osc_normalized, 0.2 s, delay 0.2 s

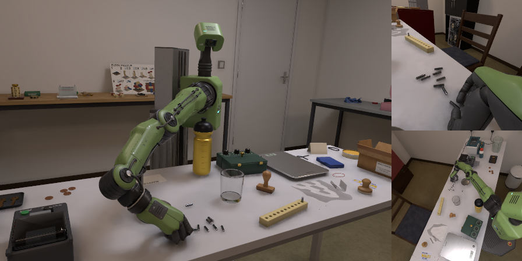R 174 -695 741, 8 46 -88, 98 -18 0, 4, tips 18 33 106, 18 61 108, 7 44 74, -10 40 66. Base. Camera 403 -1352 1196, -27 93 -24, 96 28 4

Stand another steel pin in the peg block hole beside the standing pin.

[0.000, -0.002, -0.003, 0.000, 0.000, 0.000, 0.95, -0.003, 0.017, -0.001, 0.001, -0.015, 0.000, 0.000, 0.000, 0.000, 0.000, 0.000, 0.000, 0.000, 0.000, 0.000]
